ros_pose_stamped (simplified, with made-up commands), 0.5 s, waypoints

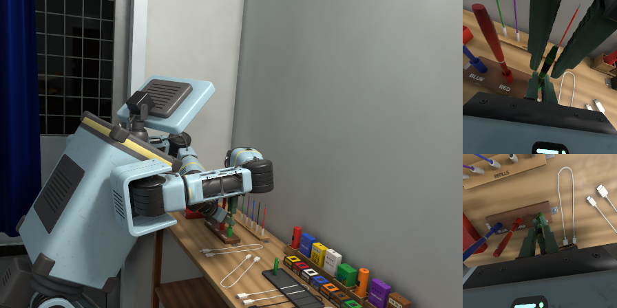R 518 -35 131, 0 1 -100, -15 -99 -1, 18. L 518 -35 77, 82 4 -56, 4 -100 -1, 9. Base. Camera -399 -1254 678, 58 79 -21, 82 -57 9
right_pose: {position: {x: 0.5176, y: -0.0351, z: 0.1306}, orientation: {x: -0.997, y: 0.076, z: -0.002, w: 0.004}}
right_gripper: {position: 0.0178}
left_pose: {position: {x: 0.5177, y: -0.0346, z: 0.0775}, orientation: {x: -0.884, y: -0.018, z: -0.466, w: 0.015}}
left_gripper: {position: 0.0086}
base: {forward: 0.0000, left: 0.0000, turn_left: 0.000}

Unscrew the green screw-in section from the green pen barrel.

right_pose: {position: {x: 0.5172, y: -0.0348, z: 0.1303}, orientation: {x: -0.917, y: 0.398, z: -0.001, w: 0.002}}
left_pose: {position: {x: 0.5181, y: -0.0334, z: 0.0765}, orientation: {x: -0.885, y: -0.017, z: -0.466, w: 0.019}}
left_gripper: {position: 0.0001}
base: {forward: 0.0001, left: -0.0002, turn_left: 0.000}
